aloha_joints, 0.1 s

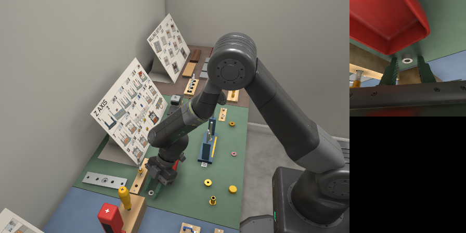R joints 1 56 84 58 36 72, 605 64 17, 29 49 -82, -86 51 0, 36. Torso joints 481. Base. Camera 382 483 811, 21 -71 -67, -96 -27 -2
[0.022, 0.974, 1.467, 1.007, 0.628, 1.259, 0.32, 0.481, 0.000, 0.000, 0.000]

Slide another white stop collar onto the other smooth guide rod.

[0.020, 0.974, 1.466, 1.005, 0.629, 1.263, 0.00, 0.481, 0.000, 0.000, 0.000]
